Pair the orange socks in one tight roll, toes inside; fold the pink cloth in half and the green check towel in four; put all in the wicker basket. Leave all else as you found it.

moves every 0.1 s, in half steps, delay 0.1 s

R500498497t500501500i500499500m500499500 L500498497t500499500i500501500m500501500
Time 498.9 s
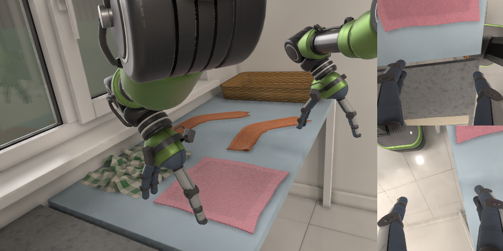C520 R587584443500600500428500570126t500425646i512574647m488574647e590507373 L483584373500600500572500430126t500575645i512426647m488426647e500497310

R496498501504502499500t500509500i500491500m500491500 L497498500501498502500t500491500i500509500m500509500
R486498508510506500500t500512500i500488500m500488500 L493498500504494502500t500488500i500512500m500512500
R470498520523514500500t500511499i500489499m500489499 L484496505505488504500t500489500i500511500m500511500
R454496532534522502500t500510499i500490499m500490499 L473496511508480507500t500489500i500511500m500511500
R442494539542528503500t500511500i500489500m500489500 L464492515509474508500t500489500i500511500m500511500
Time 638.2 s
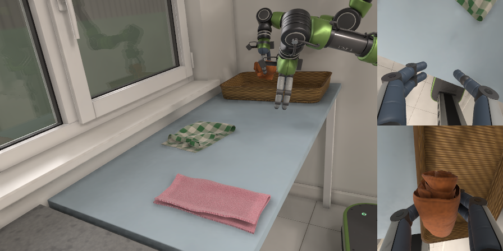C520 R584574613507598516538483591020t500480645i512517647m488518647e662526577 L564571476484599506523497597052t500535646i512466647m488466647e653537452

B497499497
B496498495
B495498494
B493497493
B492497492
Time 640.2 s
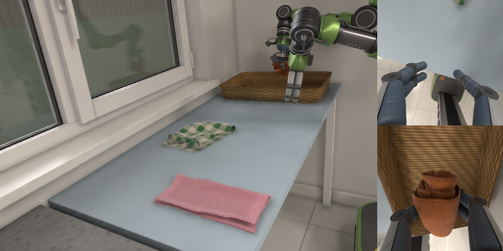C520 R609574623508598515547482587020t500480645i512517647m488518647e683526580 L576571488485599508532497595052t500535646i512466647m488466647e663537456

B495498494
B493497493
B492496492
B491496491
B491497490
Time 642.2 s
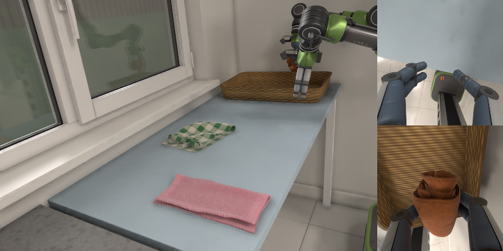C520 R629574629510598515553482583020t500480645i512517647m488518647e699526580 L586571497485599509538497592052t500535646i512466647m488466647e670537459

R504534505
R507568510
R513592513500498500500
R516600518
R517592522500498503500
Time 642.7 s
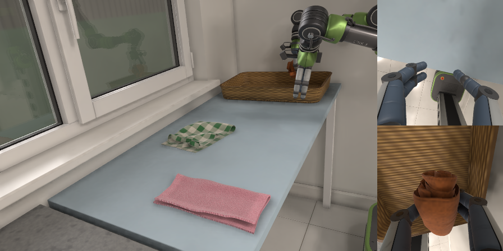C520 R630586630510598514552483583020t500480645i512517647m488518647e699526581 L586571497485599509538497592052t500535646i512466647m488466647e670537459

R518572527498500504500
R520552530496500505500
R521536531495500504500
R519528528495500504500
R518522524495500504500
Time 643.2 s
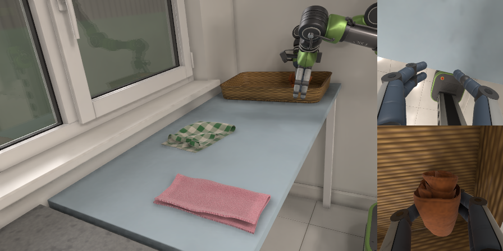C520 R634600637508599512552486584020t500480645i512517647m488518647e699523586 L586571497485599509538497592052t500535646i512466647m488466647e670537459

R516516521495500504500
R512510516
R507506510
R504502505498500501500
hold
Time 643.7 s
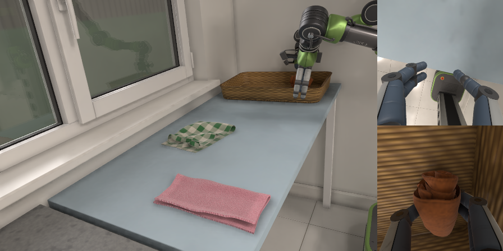C520 R636604641506599509552489584020t500480645i512517647m488518647e699522590 L586571497485599509538497592052t500535646i512466647m488466647e670537459

hold
hold
hold
Rt500493501i500508501m500507501
R500498497t500479501i500522501m500522501
Rt500471500i500531499m500530499
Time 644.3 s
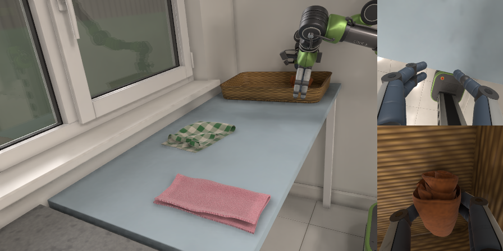C520 R636604641506599509553490584036t500472646i512525648m488526648e699522590 L586571497485599509538497592052t500535646i512466647m488466647e670537459

Rt500476499m500525498
Ri500515499
Rm500506499
Rm500502500
hold
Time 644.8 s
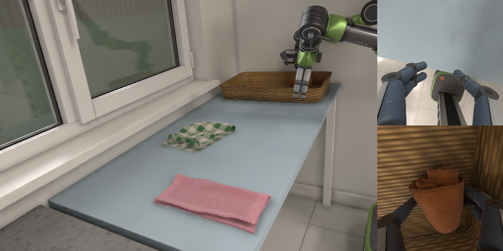C520 R636604641506599509553490584084t500449645i512550647m488550646e699522590 L586571497485599509538497592052t500535646i512466647m488466647e670537459

hold
R502498496
hold
R500496497
R500496497
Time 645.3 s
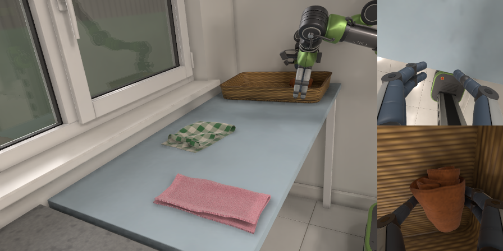C520 R636604640506599509553490584085t500449645i512550647m488550646e699522589 L586571497485599509538497592052t500535646i512466647m488466647e670537459

hold
R500496497
R500496497
R500496497
R499498496
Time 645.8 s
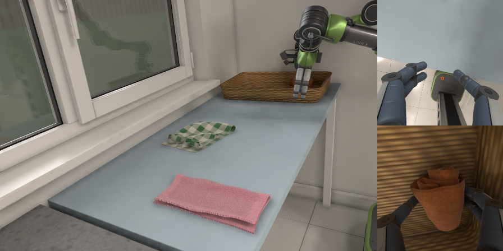C520 R636603640506599509553490584085t500449645i512550647m488550646e699522589 L586571497485599509538497592052t500535646i512466647m488466647e670537459

hold
R500496497
R500496497
R500496497
hold
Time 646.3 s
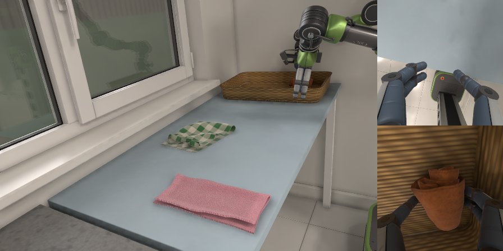C520 R635603640506599509553490584085t500449645i512550647m488550646e699522589 L586571497485599509538497592052t500535646i512466647m488466647e670537459

R500496497
R500492497
R500488497
R503480498
R503470498498500501500
R503458498497500502500
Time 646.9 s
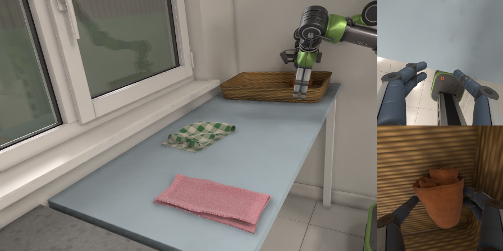C520 R635601639505599509553490584085t500449645i512550647m488550646e700523588 L586571497485599509538497592052t500535646i512466647m488466647e670537459

R500446497
R500428497497500502500
R500414497497500502500
R500406497497500502500
R500408497496500501500
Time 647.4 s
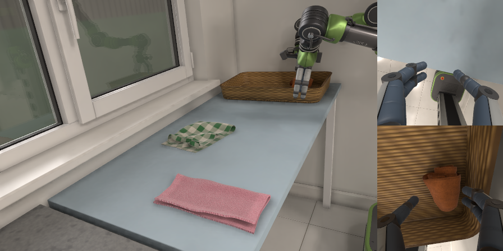C520 R635587639503600507553493585085t500449645i512550647m488550646e702524587 L586571497485599509538497592052t500535646i512466647m488466647e670537459

R502424496
R500444497
R502470499498500501500
R502486499
hold
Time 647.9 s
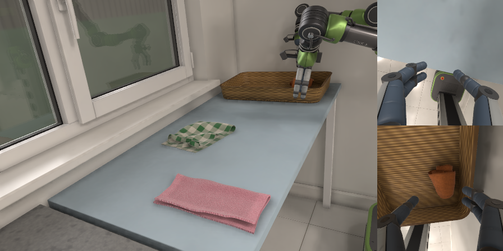C520 R635574639503600505553495585085t500449645i512550647m488550646e701524587 L586571497485599509538497592052t500535646i512466647m488466647e670537459

hold
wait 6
R490496487t500508500i500494499m500492500 L506498505500502500500
R476496475502504499500t500512500i500489499m500488500 L514496515499504498500
R455494454503508500500t500512500i500489500m500488500 L523496527499508498500
R439494436503510500500t500506500m500494500 L534496537498512497500
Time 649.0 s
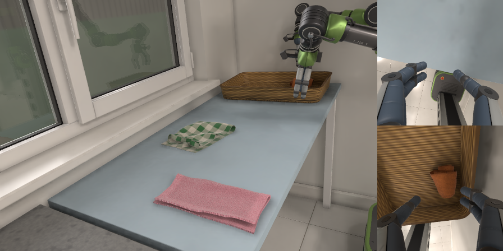C520 R632573636503600505554494584068t500457645i512543646m488542646e700524586 L588571499486599509540498592052t500535646i512466647m488466647e670537459

R427496417503512500500t500505500i500496500m500496500 L542498546499516496500
R424498407501512502500i500497500m500497500 L548500549498516494500
R425504399501512502500t500503500 L550504550498516494500
R430506395502512503500t500509498i500492499m500492499 L552508548496516495500
R435512391500512503500t500502500i500499500m500499500 L555514546496518495500
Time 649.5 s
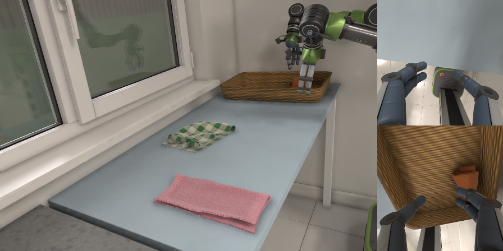C520 R616573618503600506561493579055t500464645i512537647m488536646e695525577 L597571509490599508550498587052t500535646i512466647m488466647e672537459

R441516389498512504500t500507499i500494499m500494499 L557520542496518495500
R445522386498512504500t500497501i500500501m500501501 L558526539495518494500
R450526385498510504500 L558530536495518494500
R457530384497510502500 L557534532496516495500
R461532384495508504500i500501500m500501500 L557538529496516495500
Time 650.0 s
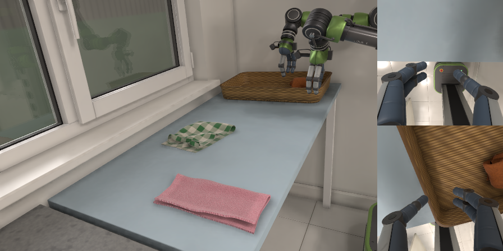C520 R603578594502600506568494573050t500466645i512534647m488533647e693526568 L609577518495600505561499579052t500535646i512466647m488466647e675538458

R469536383495508504500 L558540526496516495500
R473540385495508504500 L559544525496516495500
R479542390494508502500 L556546520495516496500
R484540399494506502500 L552544518495516496500
R491532419494504502500 L541536511
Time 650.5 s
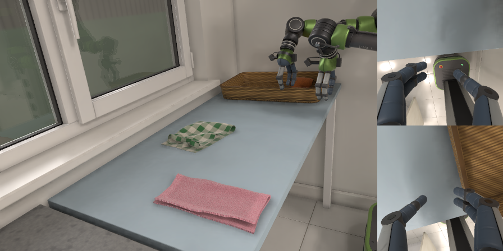C520 R596586569501600502572498569052t500465645i512534647m488534647e693528560 L621586523498600502570500571052t500535646i512466647m488466647e678538456

R495522441 L530526507498508497500
R497512467 L518514504
hold
hold
hold
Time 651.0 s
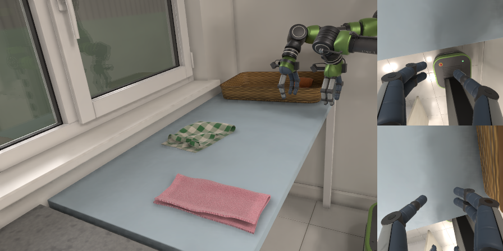C520 R595591559500600500573500568052t500465645i512534647m488534647e693528557 L626591525500600500573500568052t500535646i512466647m488466647e678538456

hold
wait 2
B502504501
B504511503
B507519505
B510526507
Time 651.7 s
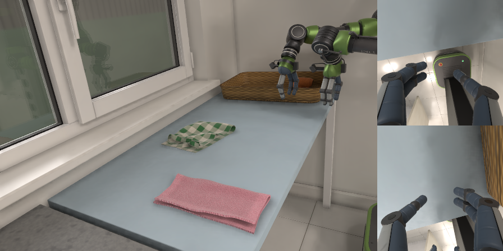C520 R592590556500600500573500569052t500465645i512534647m488534647e689528555 L623590522500600500573500568052t500535646i512466647m488466647e675538453

B514533510
B516540512
B518546513
B520551514
B522556516
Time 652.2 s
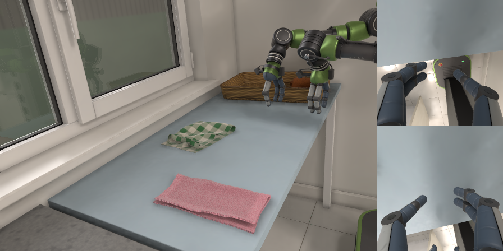C520 R569591535500600500570500572052t500465645i512534647m488534647e667528539 L602591503500600500570500572052t500535646i512466647m488466647e658538436

B523560517
B524563518
B525565518
B526566519
B526567519
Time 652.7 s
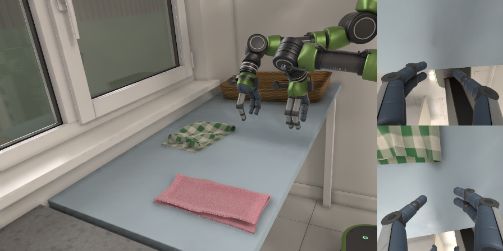C520 R538591502500600500565500576052t500465645i512534647m488534647e635528512 L573591472500600500565500576052t500535646i512466647m488466647e633538409

B526566519
B525564518
B524561517
B522558517
B521554516
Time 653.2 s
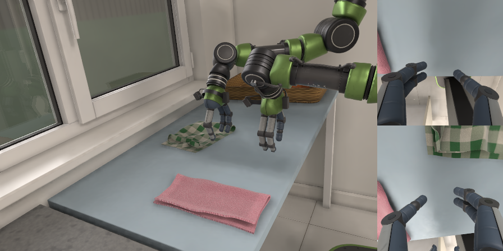C520 R509591467500600500559500581052t500465645i512534647m488534647e606528484 L546591439500600500559500580052t500535646i512466647m488466647e610538381

B519550514
B517544512
B515537511
B513530509
B509523506
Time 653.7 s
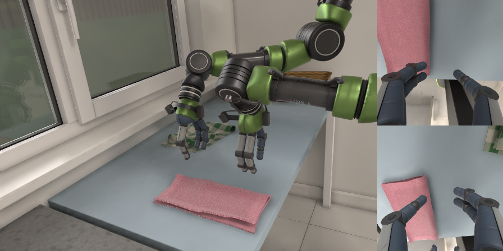C520 R491591443500600500556500583052t500465645i512534647m488534647e587528465 L529591417500600500556500583052t500535646i512466647m488466647e596538362

B506516504
B503508502
hold
hold
hold
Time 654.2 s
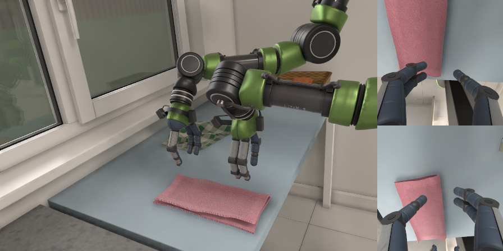C520 R488591439500600500555500584052t500465645i512534647m488534647e584528461 L527591413500600500555500583052t500535646i512466647m488466647e593538358

hold
hold
R501516492 L501516492
R502534486500498500500 L503534488500498500500
R501558479 L504558482
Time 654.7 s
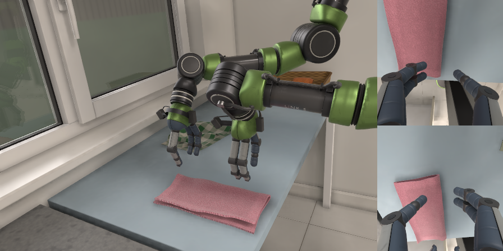C520 R488593437500600500555500584052t500465645i512534647m488534647e583528460 L526593412500600500555500584052t500535646i512466647m488466647e594538358

R499572476500496500500 L503572480501496502500
R500570480 L504570482
R502556486 L503556488
R502538493 L502538493
R503524498 L502524499
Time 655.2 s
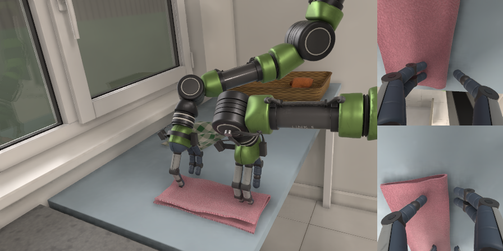C520 R487606434501600500553499585051t500466645i512534647m488534647e579525459 L526606409500600501553500584051t500535646i512467646m488467646e595537357

R503514500t500499500 L503516500
Lm500498501
L503514500500500497500i500498501
Rt500497501
hold
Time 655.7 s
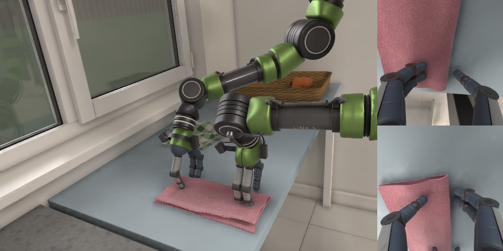C520 R487607434499600499553501585050t500467645i512534647m488534647e578525459 L527607409499600499553502585051t500535646i512466646m488467646e594537358

Rt500502501i500495500m500496500 Lt500496500i500503501m500503501
R502510499t500503501m500495500 L500512497t500495500i500504501m500504501
Rt500504501i500495500m500495500 Lt500495500
R502510499t500504501i500494500m500495500 L499512496t500495500i500504501m500504501
R502510499t500504501i500494500m500495500 Lt500495500i500504501m500504501
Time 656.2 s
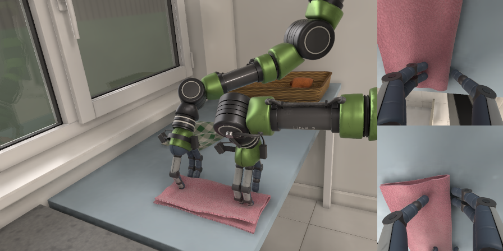C520 R487607433499600499553501585042t500470645i512528647m488529647e578525458 L526606408498600499553502585043t500529646i512469646m488469646e594537358

R502510499t500504501i500494500m500495500 L502512496t500494500i500504501m500504501
Rt500504501i500494500m500495500 L502512496t500494500i500504501m500504501
R503510500t500504500i500494500m500495500 L502512496t500494500i500504501m500504501
R503510500t500502500i500494500m500495500 L500512497t500494500i500504501
R503512500t500499500i500494500m500495500 L500512497t500494500i500504501m500504501
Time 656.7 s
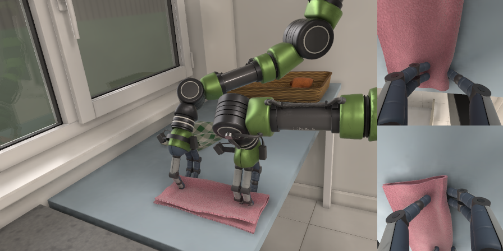C520 R486607432499600499553501585030t500474645i512520647m488521647e577524458 L526606407499600499553502585030t500520646i512474646m488474646e594537358

R503510500i500494500m500495500 Lt500494500i500504501
R502510499i500494500m500495500 L500512497t500494500i500504501m500503501
Ri500494500m500494500 Lt500494500i500499501m500504501
R502510499t500498501i500494500m500494500 L500512497t500494500
R500508497502500499500i500493499m500494499 L500512497t500494500m500500501
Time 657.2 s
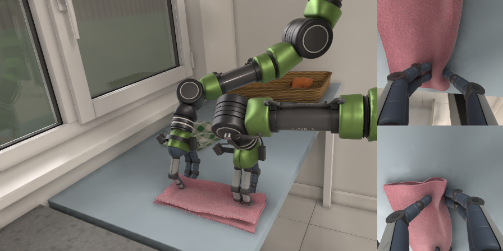C520 R486607431499600499553501585021t500475644i512512647m488514647e576524458 L525606407499600499553501585018t500512646i512476646m488477646e594537358

R500508497i500493499m500494499 L499512496t500494500m500499501
R500508497i500494500m500494500 L499512496t500494500i500498501
R500508497i500494499 L499512496t500493499m500498501
R499508496i500494499m500495500 L499512496t500494498i500500501m500501501
Ri500494500m500494500 L498512494t500487493i500506499m500507499
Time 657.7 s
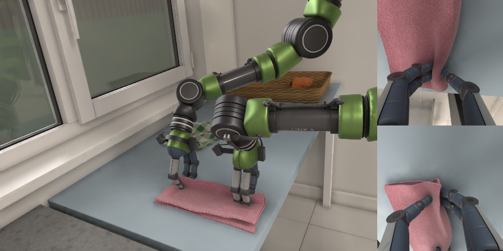C520 R486607431499600499553501585012t500477644i512505647m488507647e576523457 L525607406499600499553501585013t500507647i512477645m488478645e594537358

Rm500494500 Lt500481489i500512497m500512497
Rt500498501i500499499m500499499 Lt500479488i500513497m500513497
Rt500506500i500494497m500494497
Rt500513497i500489494m500489494
R503506500t500517494i500485492m500485492 L503506498
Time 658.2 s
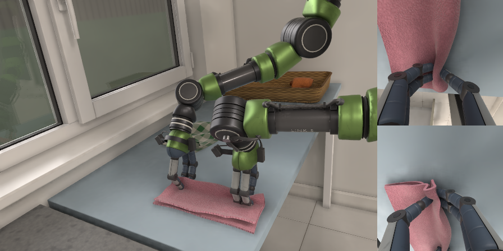C520 R485607430499600499553501585005t500479644i512500646m488502646e575523457 L524607406499600500553501585008t500506646i512480644m488481644e594538358

R502498499m500486493 L502498496
R502484496 L500486493
R497462492 L497464490
R496436491502498499500 L496440491500498500500
R496412498500496500500 L497414500500494500500
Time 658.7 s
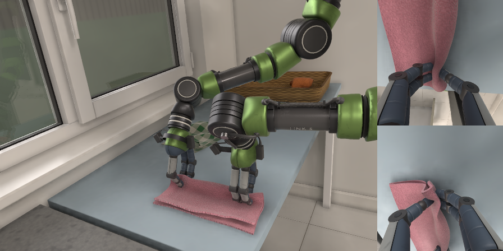C520 R484602429500600500553500585002t500481643i512499645m488500645e577524457 L523602404500600500553500585008t500503645i512478646m488479646e595538358

R499398508500492500500 L501398514500492500500t500483490m500513496
R501390527500488500500 L505390534500488500500
R502388542500486500500 L507390552500486500500
R503400560500486500500 L510402573500486500500t500484491
R507416575500486500500 L514416590500486500500
